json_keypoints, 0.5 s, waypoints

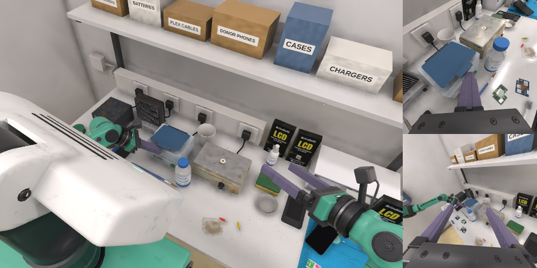R 396 -199 438, 49 81 -32, 70 -59 -41, 80. L 509 215 119, 48 -54 -69, -75 -66 0, 0. Camera 21 -170 905, 61 27 -75, 45 -89 5
{"right": {"points": [336.5, -295.9, 476.2, 361.0, -169.6, 458.0, 430.8, -228.5, 417.3]}, "left": {"points": [451.2, 280.4, 201.6, 501.3, 208.5, 119.0, 516.3, 221.8, 119.0]}}

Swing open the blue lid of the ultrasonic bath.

{"right": {"points": [337.6, -296.3, 475.8, 362.1, -169.9, 457.6, 431.9, -228.9, 416.9]}, "left": {"points": [490.3, 282.4, 276.7, 541.8, 208.8, 196.4, 557.0, 222.4, 196.3]}}
